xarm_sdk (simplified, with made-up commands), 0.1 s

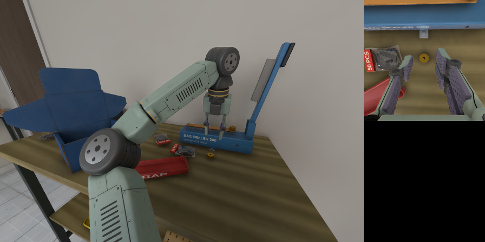R 686 -40 1186, 23 -2 -97, -20 -98 -2, 40. Base. Camera 248 15 1385, 93 15 -35, 16 -99 0
arm.set_servo_cartesian([686.3, -39.8, 1185.9, -178.6, -13.2, -11.7])
arm.set_gripper_position(282)
base.move(0.0, 0.0, 0.0)

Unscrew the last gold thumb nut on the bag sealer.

arm.set_servo_cartesian([699.3, -51.9, 1208.9, -175.9, -16.4, -21.4])
base.move(-0.1, 0.0, 0.0)
